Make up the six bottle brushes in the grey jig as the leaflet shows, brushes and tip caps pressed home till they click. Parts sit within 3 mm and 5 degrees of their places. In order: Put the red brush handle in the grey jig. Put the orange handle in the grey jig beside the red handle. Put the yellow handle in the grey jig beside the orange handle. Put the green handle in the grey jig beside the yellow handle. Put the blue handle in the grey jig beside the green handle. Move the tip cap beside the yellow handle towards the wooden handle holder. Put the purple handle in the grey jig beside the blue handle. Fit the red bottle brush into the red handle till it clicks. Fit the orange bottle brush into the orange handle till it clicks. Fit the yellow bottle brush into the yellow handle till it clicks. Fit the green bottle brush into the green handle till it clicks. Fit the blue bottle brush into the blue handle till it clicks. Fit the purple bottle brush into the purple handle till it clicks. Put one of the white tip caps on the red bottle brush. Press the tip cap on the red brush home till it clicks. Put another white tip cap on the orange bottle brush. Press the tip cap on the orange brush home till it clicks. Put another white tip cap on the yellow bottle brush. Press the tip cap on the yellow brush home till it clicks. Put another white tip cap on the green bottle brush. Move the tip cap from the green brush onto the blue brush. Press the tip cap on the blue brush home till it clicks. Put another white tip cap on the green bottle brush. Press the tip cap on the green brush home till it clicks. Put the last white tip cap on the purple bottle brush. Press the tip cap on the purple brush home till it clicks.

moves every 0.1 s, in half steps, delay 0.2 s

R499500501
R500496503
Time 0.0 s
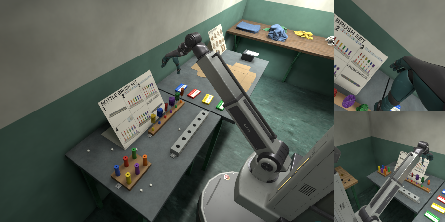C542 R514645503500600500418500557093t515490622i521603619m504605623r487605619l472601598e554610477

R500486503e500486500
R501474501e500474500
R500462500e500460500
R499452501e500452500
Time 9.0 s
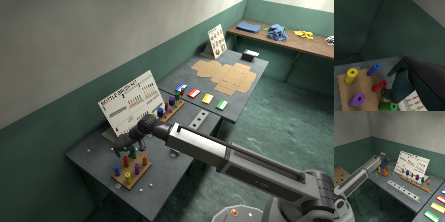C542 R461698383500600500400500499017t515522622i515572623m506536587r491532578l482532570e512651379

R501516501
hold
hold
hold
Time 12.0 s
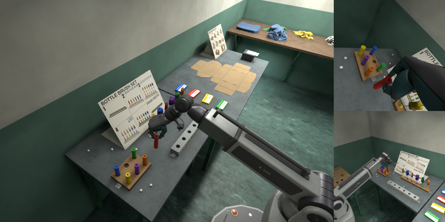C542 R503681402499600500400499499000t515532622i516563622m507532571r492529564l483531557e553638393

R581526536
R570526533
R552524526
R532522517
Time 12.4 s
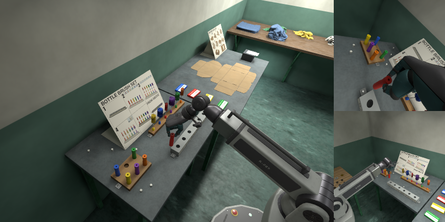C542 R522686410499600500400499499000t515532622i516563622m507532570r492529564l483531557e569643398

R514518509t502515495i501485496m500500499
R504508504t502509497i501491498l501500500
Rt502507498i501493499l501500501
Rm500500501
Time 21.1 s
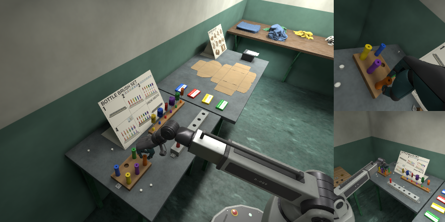C542 R484702386500600500401500514006t515529622i516564622m506536587r492532578l482532570e535655376

Rt501511496i501489498m500498496r500499496l501499496
Ri502488497m500498496l502499496
R501496501i502487497m500498496r500499496l502500496
R501480501t501512497i502486497m500498496r500499496l501500496
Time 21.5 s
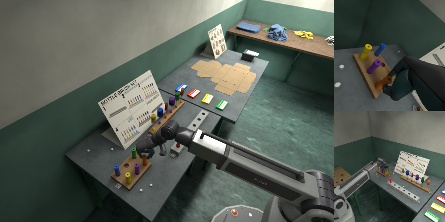C542 R484702386500600500401500514002t515532621i516563622m506534583r492531575l483531567e535655376

R500458503t501513496m501499496r500499496l501499496
R504434507m501499496r500499496l501499496
R514420515i501489497m501499496r500499496l501499496
R532420528m500499496r500499496
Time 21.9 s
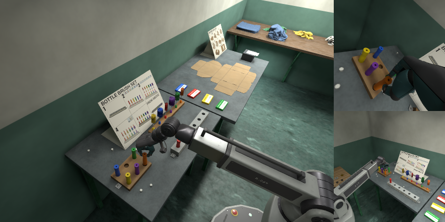C542 R485693386500600500401500514002t515531622i516561622m507533579r492530571l484530562e536648376

R548432543t502516495i502487497m500499496r500499496l500500498
R562454554t502518494i503485496m500499496r500499496
R572474562t502518493r500500496l500501499
R576488566m500500497l500501499
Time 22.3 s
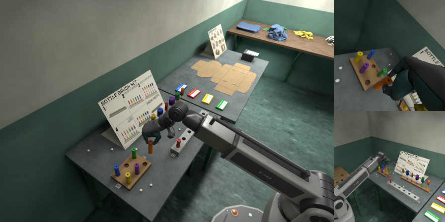C542 R495678395500600500401500514001t515531622i516561622m507532574r492528567l484530558e544635383

R574500565r500500497
R576502566
R579500566t502517494i501484495m500501498r500500497
R579496563
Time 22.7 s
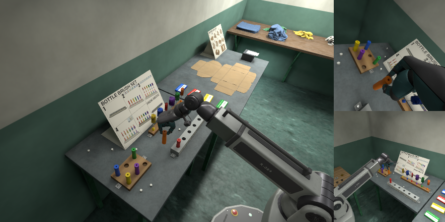C542 R512677409500600500401500514000t515532622i517562622m507532571r492528565l483531557e559635394

R577498559
R575512556
R566530550
R547548535
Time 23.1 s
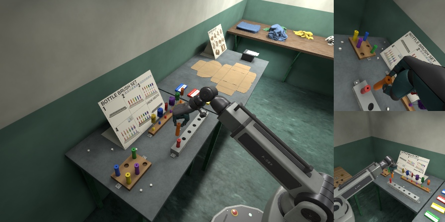C542 R529678421500600500401500514001t515532622i516562622m507533570r492528564l483531556e574635404

R525556521
R510548510
R503532503
R500516500
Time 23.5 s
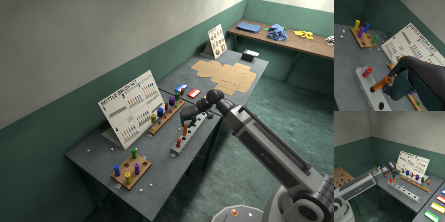C542 R537688427500600500401500514001t515532622i516562622m507533570r492528564l483531556e580644408

hold
hold
R499502501
R499508501
R499514501500500497500
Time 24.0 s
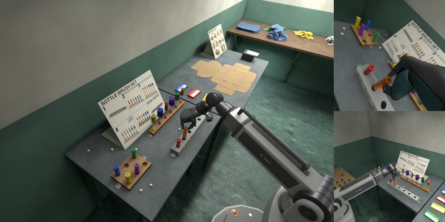C542 R537690427500600500401500514001t515532622i516562622m507533570r492528564l483531556e580646408

R499518501
R499524501
R499534501
R499540501
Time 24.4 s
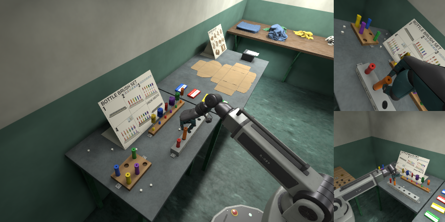C542 R537694427501600500401501514001t515532622i516562622m507533570r492528564l483531556e579649408

R501532501
R501520501
hold
R499502501
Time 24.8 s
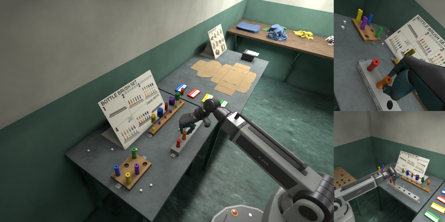C542 R537701427501600500401501514001t515532622i516562622m507533570r492528564l483531556e580655408

hold
hold
Rt502513496i502488497r500500499
Rt501504499i501496499
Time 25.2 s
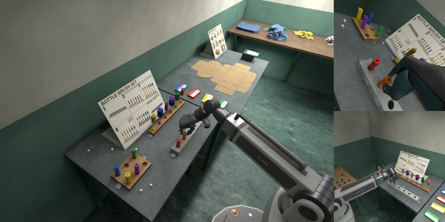C542 R537702427501600500401501514001t515531622i516563622m507533570r493528564l483531556e580655408

Rt500499500i500501500r499500500l500500499
R499500501r499500500l500500499
Rt500499500r500500499l500500501
Ri500501500r501500500l500500501
Rt500497500i500503500
Rt500492499i500508500m500500504r500500503l500500502
Rt500492500i499509501m500501507r499499505l500500508
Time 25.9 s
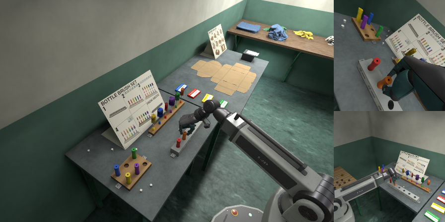C542 R536702427501600500401501514005t515529622i516565622m507533570r493528564l483531556e580655408

Rt500495500i499506501m499502512r499502509l500500510
R500496500m499502508r499501506
R500478500r499501504l500501506
R499456501m500501503r500501503l500501505
